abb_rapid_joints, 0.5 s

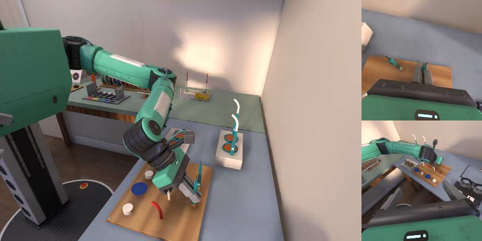R joints 29 49 3 141 -90 82 6, 434 -204 266, 44 73 -53, 84 -55 -5, 110. L joints 77 14 -87 84 -144 81 83, 738 4 49, 66 9 -75, 15 -99 1, 5. Torso joints 547. Base. Camera 839 -321 456, -37 80 -48, 90 43 2
T_ROB_R: MoveAbsJ [29.4,49.2,3.1,141.1,-89.5,82.5,6.1], vmax, fine, tool0;
T_ROB_R: g_MoveTo 110.0;
T_ROB_L: MoveAbsJ [77.0,13.9,-87.1,84.2,-144.1,81.0,82.8], vmax, fine, tool0;
T_ROB_L: g_MoveTo 5.0;
Set_torso [547.2];
Set_base [0.0,0.0,0.0];

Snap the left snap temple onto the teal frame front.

T_ROB_R: MoveAbsJ [29.5,49.2,3.0,141.2,-89.6,82.5,6.2], vmax, fine, tool0;
T_ROB_L: MoveAbsJ [79.9,19.1,-85.1,94.2,-141.1,86.6,83.6], vmax, fine, tool0;
T_ROB_L: g_MoveTo 0.0;
Set_base [0.1,0.0,0.0];
